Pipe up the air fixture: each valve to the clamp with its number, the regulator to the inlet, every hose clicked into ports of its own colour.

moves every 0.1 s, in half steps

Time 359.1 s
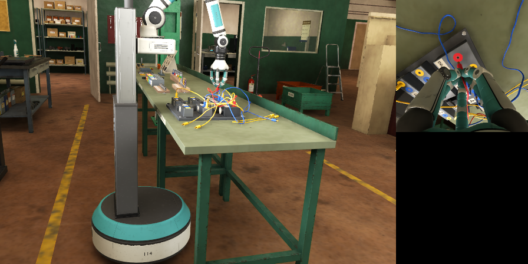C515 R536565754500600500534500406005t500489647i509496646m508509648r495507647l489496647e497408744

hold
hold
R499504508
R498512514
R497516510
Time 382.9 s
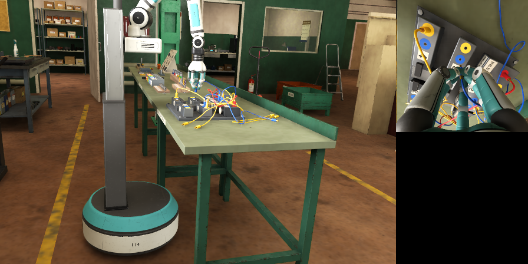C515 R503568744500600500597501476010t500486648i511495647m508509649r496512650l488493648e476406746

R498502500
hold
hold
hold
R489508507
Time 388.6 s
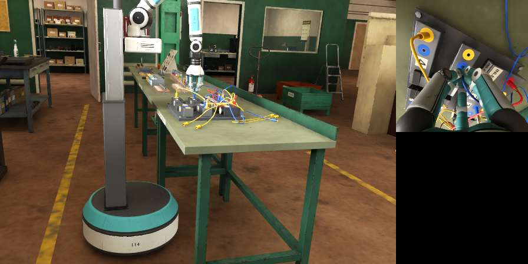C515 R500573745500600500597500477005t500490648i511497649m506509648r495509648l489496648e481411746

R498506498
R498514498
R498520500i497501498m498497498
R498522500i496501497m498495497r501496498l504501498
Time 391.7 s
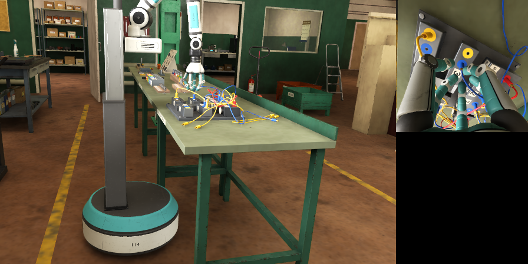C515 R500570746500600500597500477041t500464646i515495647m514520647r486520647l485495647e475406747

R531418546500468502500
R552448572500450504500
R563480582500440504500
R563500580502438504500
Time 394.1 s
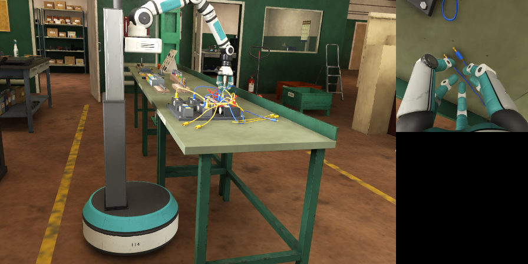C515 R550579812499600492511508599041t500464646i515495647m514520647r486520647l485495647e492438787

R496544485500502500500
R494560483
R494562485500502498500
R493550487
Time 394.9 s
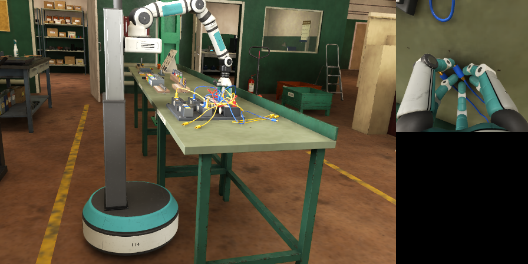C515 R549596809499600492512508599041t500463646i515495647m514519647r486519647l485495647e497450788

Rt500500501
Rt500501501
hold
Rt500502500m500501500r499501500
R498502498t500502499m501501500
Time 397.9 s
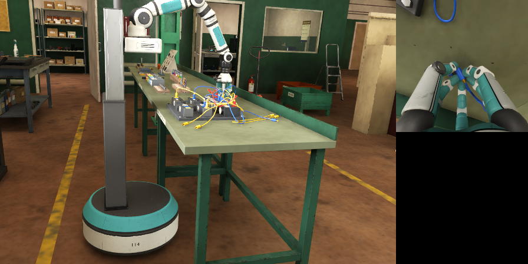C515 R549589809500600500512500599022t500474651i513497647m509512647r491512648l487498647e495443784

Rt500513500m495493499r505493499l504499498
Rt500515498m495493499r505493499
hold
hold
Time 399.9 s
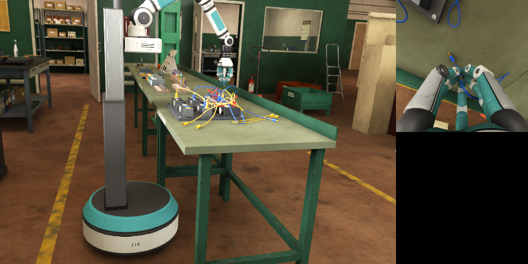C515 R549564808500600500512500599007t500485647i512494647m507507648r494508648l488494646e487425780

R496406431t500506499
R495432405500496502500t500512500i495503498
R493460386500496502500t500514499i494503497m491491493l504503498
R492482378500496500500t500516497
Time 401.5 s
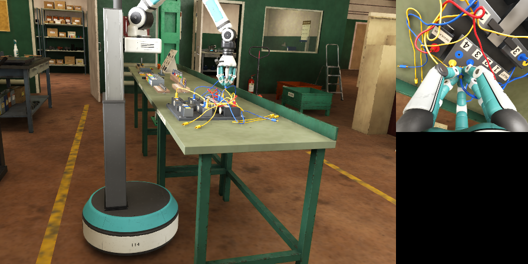C515 R543559711499600501503499600006t500484647i512495648m506506648r494507648l486496647e482414731

R496562479m491490492l506500497
R498538496t500514492m490489492r511486489
R496516502
R498502502498500498500l505500498
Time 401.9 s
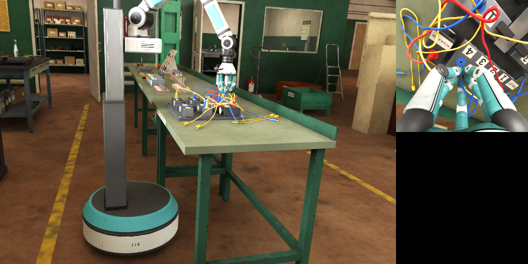C515 R543566709500600500503500600006t500485647i512495648m506506648r494507648l487496647e486421728

hold
hold
R498498500
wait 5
R498498502
hold
R498498502
hold
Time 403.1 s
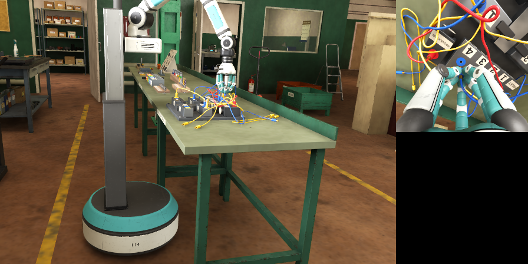C515 R543566710500600500503500600006t500485647i512495648m506506648r494507648l487496647e486420728

hold
R492510497
R489524495
R490526497
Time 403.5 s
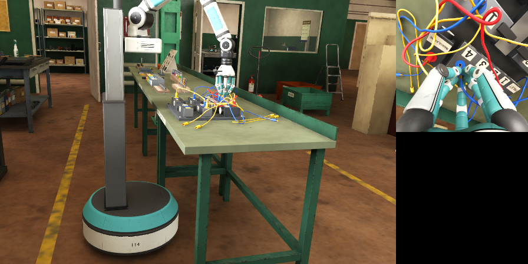C515 R542569709500600500503500600006t500485647i512495648m506506648r494507648l487496647e487422727

R498520502
R502514504
R501510506
R502506504
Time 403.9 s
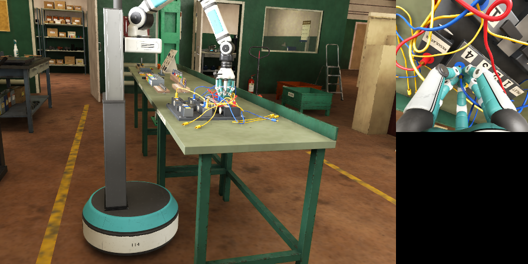C515 R542573710500600500503500600006t500485647i512495648m506506648r494507648l487496648e489424727

R502506504
R502506502
R500504500
R498502500504500502500
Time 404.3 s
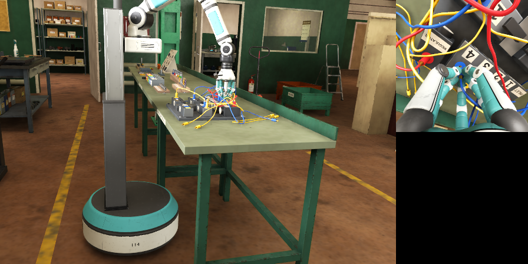C515 R543574710500600500503500600006t500485647i512495648m506506648r494507648l487496647e490426727

R498502498506500505500
R500504498506500505500
R500504498506500505500
R498508498
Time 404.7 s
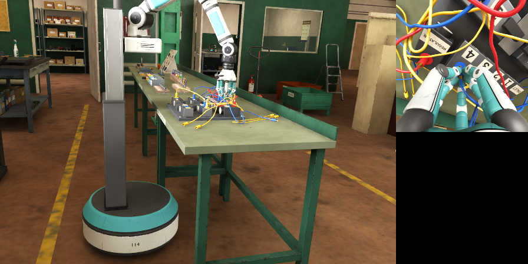C515 R543575710496600504503496600006t500485647i512495647m506506648r494507648l487496647e491427726

R498512500502500502500
hold
R496508500
hold
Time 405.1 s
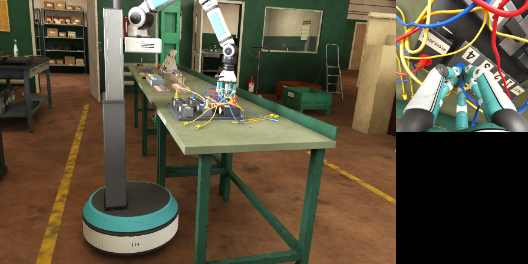C515 R543576709496600504504496600006t500485647i512495647m506506648r494507648l487496647e491429725

hold
hold
R496502498t500502500i501501499m499501497r501500496l501499499
R498500496t500498500i504500499m505509497r495508497l497498499
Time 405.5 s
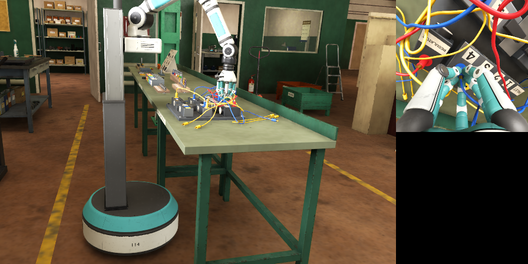C515 R543576709496600504504496600008t500485647i513495647m506508648r493508648l486497647e491429725

R498500496t500496500i505499500m507511497r494510497l495497499
R498496498t500496499i504499500m507511498r494510498l495497499
R498488500498500498500t500498500m503505501r497505501l495497500
R498482502494500495500m500500502r500500502l496498500
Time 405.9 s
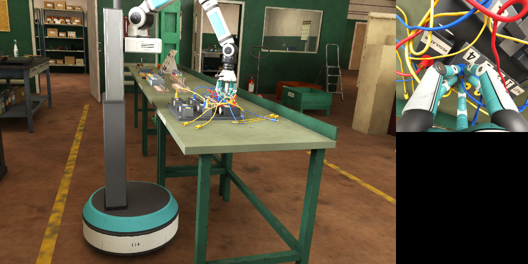C515 R543575709497600503504497600025t500481647i517495647m512518646r488517645l482494646e491428725

R496480502493500493500
R496482502495500493500
Rm499498500
R498496500l501501501
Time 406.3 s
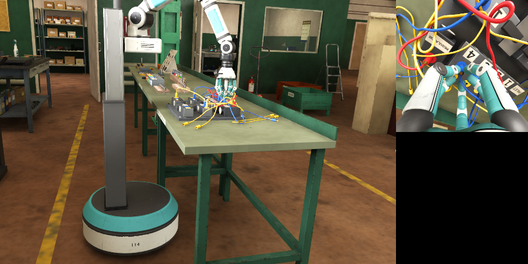C515 R543572709500600500503500600022t500481647i517495647m511515647r489515647l480493646e489424727

Rl502501501
hold
Rt500509500i494502500m496495500r504495500l506503500
Rl506503500
Rt500509500i494502500m496495500r504495500l506502500
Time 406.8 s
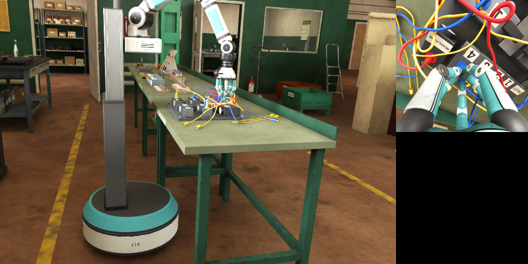C515 R543572709500600500503500600013t500487647i514496647m509512647r491512647l485495647e489424727

Rt500505499i494502499m496495499r504495499l506502499
Ri495501499m497496499r503495499l506502499
hold
Ri496501499m498497499r502497499
Rl504501499
hold
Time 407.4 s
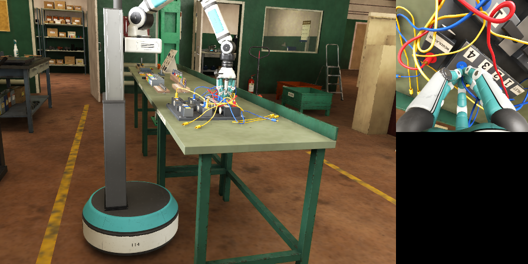C515 R543572709500600500503500600006t500490647i511497648m507509648r493509648l488496648e489424727

hold
R498506502
R498514500
R498518500
R496522500m499497499r501496499l504501498
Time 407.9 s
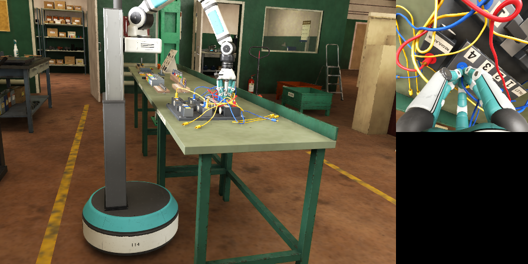C515 R543573709500600500503500600004t500491647i511497648m505509647r494509647l490497648e490426726

R496528502t500503499i494500497m498495498r502494498l506502497
R494532501t500504498i491500496m498493497r503492497l508502495
R494530501500500502500t500505498i488501494m498491497r504491496l510503495
Rt500507497i486501493m497490496r504491496l511504494
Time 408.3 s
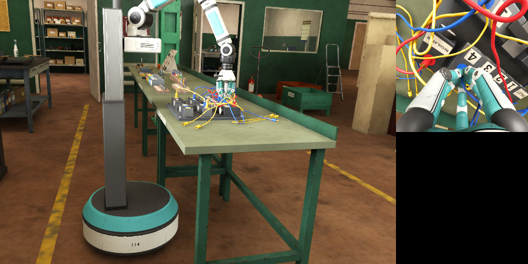C515 R543575709501600500503500600003t500490647i511497648m506508647r495507647l491497647e491427726

R496516502t500509496i486502492
R496510502
R496508502
Rt500503498l502501499
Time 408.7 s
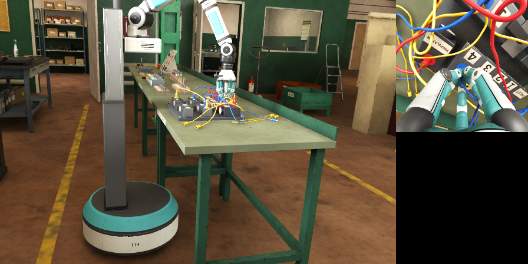C515 R543575709500600500503500600003t500490648i509496647m506507648r495507648l491496648e490427726

Rt500505497r504491495l503502498
Rt500507495l504504497
Rt500495499i505498501m504505501r496505501l496501500
Rt500491500i506499501l493500501
R498508500t500491500i507499501r496506501
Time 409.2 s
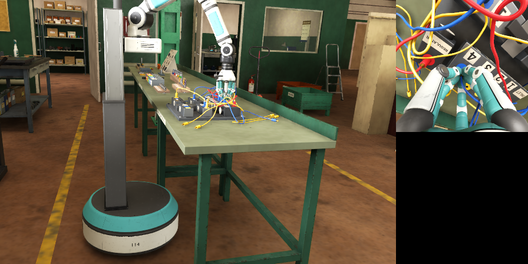C515 R543575709500600500503500600012t500484647i513495648m508509648r492509648l486496648e491427726

Rt500490499i507499500m504506500r497506500l493499500
Rt500490499i504499500m504506501r497506501l497499500
Rt500490498i500500499m503506500r496506500l500499499
Rt500486500m503506500r496505500l502499499
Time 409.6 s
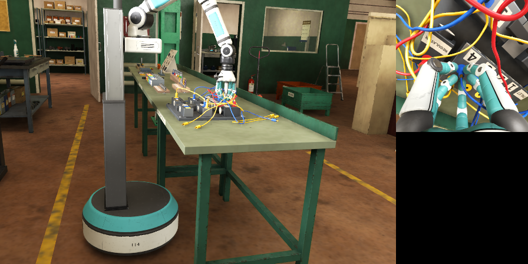C515 R543576709500600500503500600029t500472646i517494647m512516648r489516648l483495648e491427726

Ri498501499m504506500r496505500
Rm503504499r497504499
Rt500498501r498502499
hold
Rm500500499r500500499
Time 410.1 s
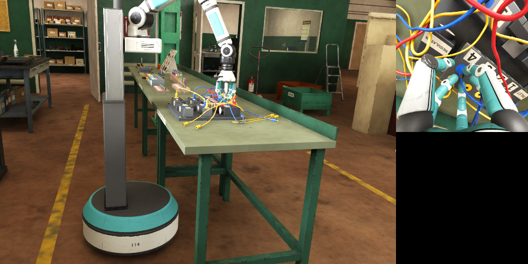C515 R543576709500600500503500600041t500463647i515495647m515520647r486519647l485495647e491427726

hold
R498494500
R498472500
R496446496
R492416483500504500500
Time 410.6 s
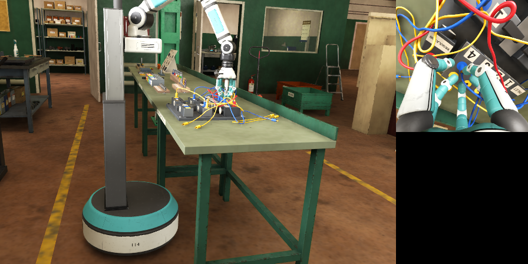C515 R543570708500600500503500600041t500463647i515495647m514520646r486519646l485495647e488423727

R484402464500508500500
R469426432498514500500
R457464403496522502500
R451492386496528502500
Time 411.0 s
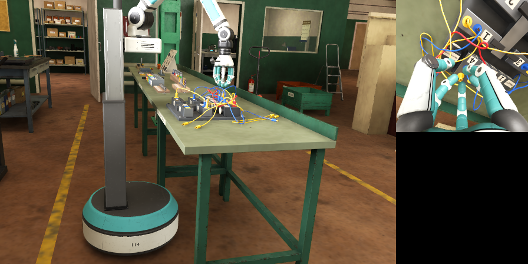C515 R538556698500600499512501599041t500463647i515495647m514520646r486519646l485495647e478414723

R451506382496532502500
R449510382496534502500
R449510383496534502500
R449510383494534501500
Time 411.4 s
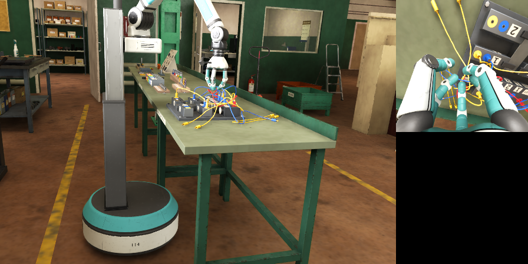C515 R526557668498600497538504592041t500463647i515495647m514520646r486519646l485495647e474417710

R449514385494532501500
R450520388496528502500
R452534394498524502500
R461560415498516502500
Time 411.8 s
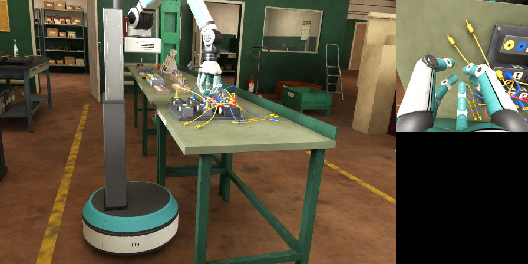C515 R516562643496600495558506582041t500463647i515495647m514520646r486519646l485495647e470425697

R474580443
R487572472496502502500
R495548493
R500522502
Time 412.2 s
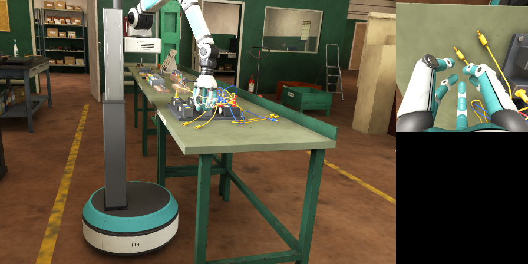C515 R512577635495600494560508579041t500463647i515495647m514520646r486519646l485495647e472437689

R498506502
hold
hold
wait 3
R500498502
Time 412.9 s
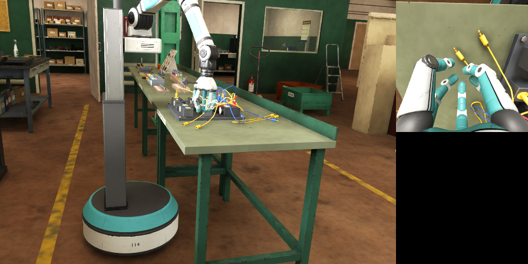C515 R512578635495600493560508579041t500463647i515495647m514520646r486519646l485495647e472438689

R500498504
hold
hold
hold
